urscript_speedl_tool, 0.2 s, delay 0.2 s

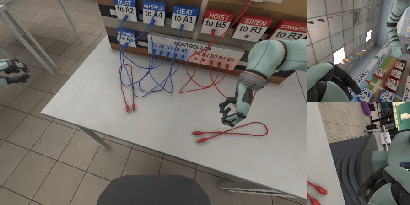R 210 380 184, -49 87 1, -14 -6 -99, 7, tips 15 25 90, 15 54 91, 6 36 62. L -307 241 236, 67 51 54, -62 79 3, 6, tips 15 -26 90, 15 -53 92, 6 -36 62. Base. Head 0 46. Camera 502, 0 85 52, 100 0 0

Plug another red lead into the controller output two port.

speedl(in_tool([0.032, 0.011, 0.105, -0.02, -0.03, -0.17]), a=5) # right
rq_move(233) # right
set_thumb([0.000, 0.000, 0.000]) # right
set_index([0.000, 0.000, 0.000]) # right
set_middle([0.000, 0.000, 0.000]) # right
speedl(in_tool([0.000, 0.000, 0.000, 0.00, 0.00, 0.00]), a=5) # left
rq_move(233) # left
set_thumb([0.000, 0.000, 0.000]) # left
set_index([0.000, 0.000, 0.000]) # left
set_middle([0.000, 0.000, 0.000]) # left
set_base([0.000, 0.000, 0.00])
set_head([0.00, 0.00])
